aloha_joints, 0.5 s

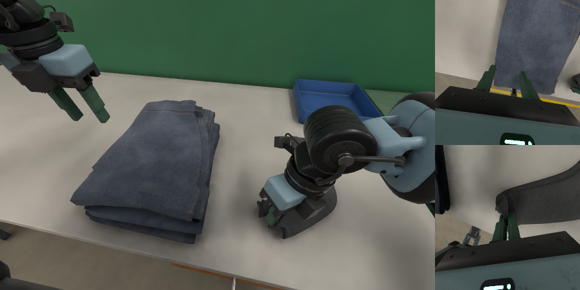R joints 129 34 -95 121 -79 77 51, 392 -75 859, -12 16 -98, 55 -81 -20, 5. L joints 137 61 -76 111 -76 108 55, 462 314 1019, 8 -2 -100, 3 -100 2, 50. Torso joints 320. Base. Head 10 45. Camera 221 14 1223, 70 12 -71, 17 -98 0
[2.389, 1.071, -1.327, 1.945, -1.333, 1.883, 0.955, 0.45, 2.249, 0.594, -1.653, 2.114, -1.378, 1.351, 0.895, 0.05, 0.320, 0.000, 0.000, 0.000, 0.174, 0.787]

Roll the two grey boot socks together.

[2.389, 1.070, -1.328, 1.945, -1.333, 1.884, 0.955, 0.45, 2.085, 0.784, -1.549, 1.998, -1.156, 1.267, 0.548, 0.05, 0.320, 0.000, 0.000, 0.000, 0.173, 0.788]
